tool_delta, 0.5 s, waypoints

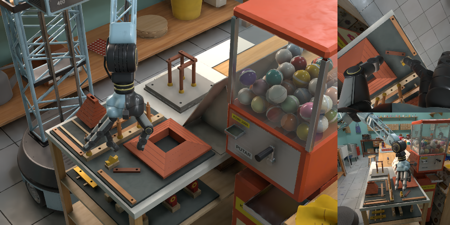R -153 1077 1224, 0 97 -26, -100 -1 -5, 53, tips 0 -39 176, 30 122 159, 0 37 178, -30 122 159. Camera 2041, -1 62 79, 100 2 0

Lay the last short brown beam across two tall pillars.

R495505559497501508501t500501500i500503497m500500500r500503497
